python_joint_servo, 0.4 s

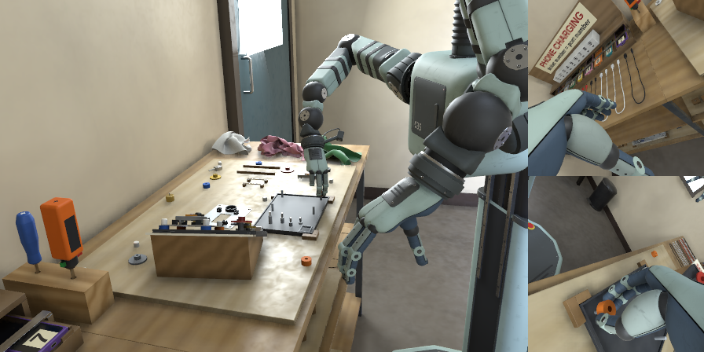R joints 146 75 12 133 35 -15 -125, 304 -236 48, 0 -2 -100, 9 100 -2, 14, tips 13 25 104, 20 51 105, 5 51 105, -8 36 47. L joints 155 4 -64 130 -52 -7 -38, 369 409 214, -1 -1 -100, -100 -1 1, 81, tips 13 10 103, 18 -89 104, 3 -89 105, -11 -90 102. Torso joints 684. Base. Camera 557 897 527, -8 -93 -35, -99 11 -6
right.servo_j([2.540, 1.310, 0.213, 2.326, 0.619, -0.261, -2.178])
right.gripper.move(0.014)
right.move_thumb(0.013, 0.025, 0.104)
right.move_index(0.020, 0.051, 0.105)
right.move_middle(0.005, 0.051, 0.105)
right.move_ring(-0.008, 0.036, 0.047)
left.servo_j([2.713, 0.063, -1.124, 2.266, -0.903, -0.114, -0.664])
left.gripper.move(0.081)
left.move_thumb(0.013, 0.010, 0.103)
left.move_index(0.018, -0.089, 0.104)
left.move_middle(0.003, -0.089, 0.105)
left.move_ring(-0.011, -0.090, 0.102)
torso.move(0.684)
base.move(0.000, 0.000, 0.000)

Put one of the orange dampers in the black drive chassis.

right.servo_j([2.519, 1.307, 0.212, 2.320, 0.605, -0.253, -2.187])
right.gripper.move(0.000)
right.move_thumb(0.013, 0.036, 0.101)
right.move_index(0.019, 0.045, 0.104)
right.move_middle(0.005, 0.046, 0.103)
right.move_ring(-0.008, 0.037, 0.047)
